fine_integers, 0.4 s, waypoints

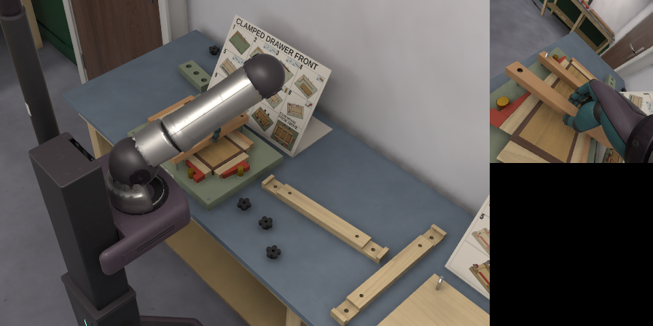R 445 216 90, -1 0 -100, -9 100 0, 20, tips 15 29 125, 21 64 126, 4 64 126, -13 62 122, -28 60 109. Base. Camera -439 -948 1440, 47 53 -71, 75 -66 0
44476,21637,9049,1389,-31250,-48,1999,1476,2901,12458,2051,6432,12597,444,6366,12560,-1275,6201,12186,-2778,5962,10883,0,0,0

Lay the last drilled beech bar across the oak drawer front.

44487,21550,6988,1368,-31327,-106,564,1474,4603,11957,2018,5313,12277,396,5856,12331,-1176,5814,11996,-2762,6033,10884,1,104,1
